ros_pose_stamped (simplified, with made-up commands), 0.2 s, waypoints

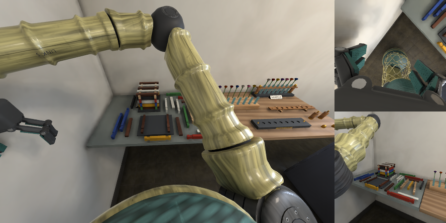R 475 253 324, 0 0 -100, 0 -100 0, 112. Base. Head -26 41. Camera 126 -37 621, 68 -33 -66, -44 -90 0
pose: {position: {x: 0.4751, y: 0.2535, z: 0.3235}, orientation: {x: -1.000, y: 0.000, z: 0.000, w: 0.000}}
gripper: {position: 0.1119}
base: {forward: 0.0000, left: 0.0000, turn_left: 0.000}
head: {pan: -0.458, tilt: 0.717}

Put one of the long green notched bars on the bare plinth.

pose: {position: {x: 0.4780, y: 0.2410, z: 0.3204}, orientation: {x: -1.000, y: 0.005, z: 0.000, w: 0.000}}
gripper: {position: 0.0719}
base: {forward: 0.0002, left: 0.0000, turn_left: 0.000}
